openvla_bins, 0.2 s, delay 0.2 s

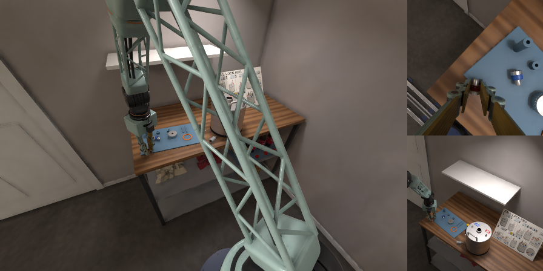R -310 75 850, -11 71 70, 53 -55 64, 25. Camera 658, 0 -75 -66

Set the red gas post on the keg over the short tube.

134 114 120 129 124 133 23
